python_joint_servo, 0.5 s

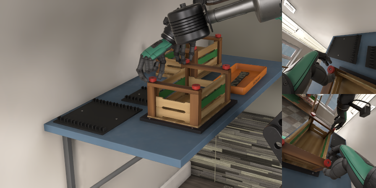R joints 76 43 -91 78 113 -53 -59, 519 -130 156, -1 0 -100, 17 99 0, 36, tips 15 21 124, 24 72 125, 6 72 125, -10 40 66, -22 39 59. L joints 72 28 -89 92 38 -97 113, 521 121 158, 1 -1 -100, -66 -75 0, 36, tips 16 -21 124, 24 -72 125, 6 -72 125, -10 -40 66, -22 -39 59. Torso joints 353. Base. Camera -284 1435 667, 51 -79 -35, -84 -54 -3
right.servo_j([1.327, 0.749, -1.583, 1.356, 1.977, -0.930, -1.023])
right.gripper.move(0.036)
right.move_thumb(0.015, 0.021, 0.124)
right.move_index(0.024, 0.072, 0.125)
right.move_middle(0.006, 0.072, 0.125)
right.move_ring(-0.010, 0.040, 0.066)
right.move_little(-0.022, 0.039, 0.059)
left.servo_j([1.255, 0.495, -1.547, 1.600, 0.667, -1.692, 1.980])
left.gripper.move(0.036)
left.move_thumb(0.016, -0.021, 0.124)
left.move_index(0.024, -0.072, 0.125)
left.move_middle(0.006, -0.072, 0.125)
left.move_ring(-0.010, -0.040, 0.066)
left.move_little(-0.022, -0.039, 0.059)
torso.move(0.353)
base.move(0.000, 0.000, 0.000)

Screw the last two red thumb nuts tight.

right.servo_j([1.348, 0.326, -1.539, 0.701, 2.046, -1.629, -2.019])
right.move_middle(0.006, 0.073, 0.125)
right.move_ring(-0.010, 0.040, 0.065)
right.move_little(-0.021, 0.039, 0.059)
left.servo_j([1.246, 0.183, -1.423, 1.049, 0.913, -2.022, 2.598])
left.move_thumb(0.015, -0.021, 0.124)
left.move_middle(0.007, -0.072, 0.125)
left.move_little(-0.021, -0.039, 0.059)
